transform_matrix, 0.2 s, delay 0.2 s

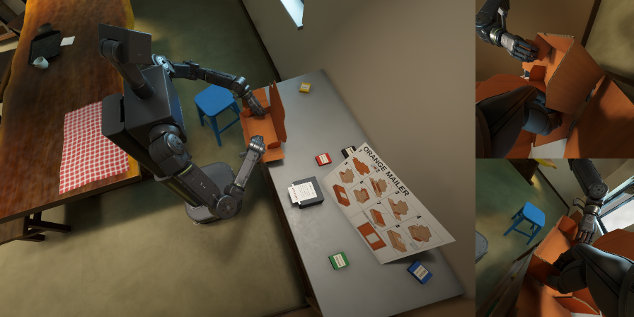R 415 -104 59, 13 -2 -99, 14 99 0, 0, tips 15 38 102, 17 48 102, 3 49 101, -10 64 102, -23 66 91. L 507 121 41, 56 -4 -83, 7 100 0, 0, tips 13 -38 103, 19 -49 103, 4 -48 100, -10 -64 102, -23 -66 92. Base. Camera 305 -661 1119, -1 45 -89, 95 -27 -14
right matrix: -0.981 0.141 0.133 0.415 0.139 0.990 -0.020 -0.104 -0.134 -0.001 -0.991 0.059; gripper: 0.000; thumb: 0.015 0.038 0.102; index: 0.017 0.048 0.102; middle: 0.003 0.049 0.101; ring: -0.010 0.064 0.102; little: -0.023 0.066 0.091
left matrix: -0.827 0.073 0.557 0.507 0.060 0.997 -0.043 0.121 -0.559 -0.002 -0.829 0.041; gripper: 0.000; thumb: 0.013 -0.038 0.103; index: 0.019 -0.049 0.103; middle: 0.004 -0.048 0.100; ring: -0.010 -0.064 0.102; little: -0.023 -0.066 0.092
base: 0.000 0.000 0.000

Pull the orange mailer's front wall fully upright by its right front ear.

right matrix: -0.987 0.085 0.138 0.468 0.084 0.996 -0.012 -0.108 -0.139 0.000 -0.990 0.052; thumb: 0.016 0.056 0.093; index: 0.017 0.039 0.098; middle: 0.004 0.041 0.096
left matrix: -0.793 0.017 0.610 0.537 0.014 1.000 -0.010 0.122 -0.610 0.001 -0.793 0.039; thumb: 0.017 -0.056 0.093; index: 0.017 -0.040 0.099; middle: 0.004 -0.042 0.096; little: -0.024 -0.066 0.091
